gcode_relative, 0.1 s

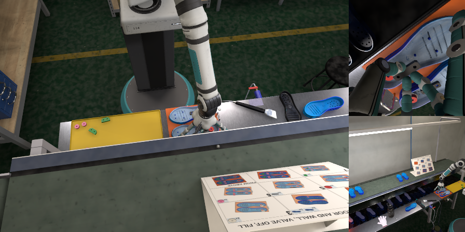R 573 185 63, 0 -1 -100, -100 0 0, 15, tips 0 -17 146, 104 -34 137, 9 12 146, -9 12 146, -105 -34 136. Base. Camera 962 6 1035, -43 6 -90, 14 99 0

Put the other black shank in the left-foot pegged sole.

G91 G1 X-0.5 Y0.4 Z-0.1 A0.0 B0.0 C0.0 S0.0
